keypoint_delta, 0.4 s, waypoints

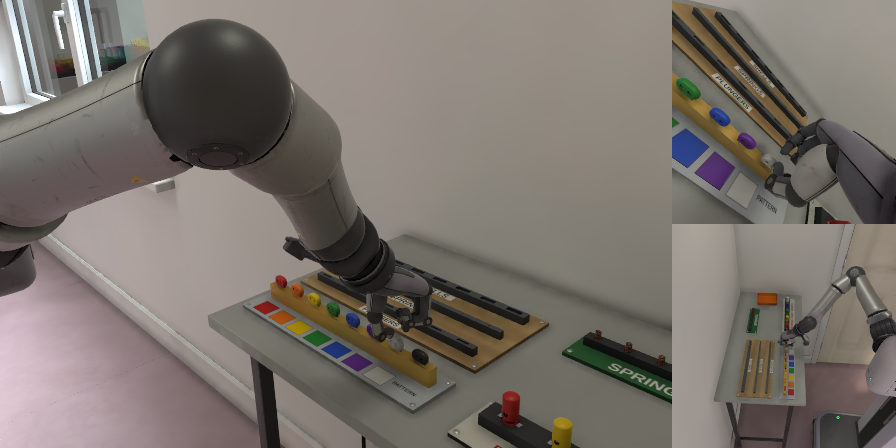R 55 436 701, 0 100 1, 82 -1 57, 6, tips 14 26 90, 15 53 92, 5 36 62, -8 34 55. Base. Camera 1265, -2 38 93, 100 5 0

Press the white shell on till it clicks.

R500500501505500503496500497t500505500i501491499m500500500r500500500 B500500500
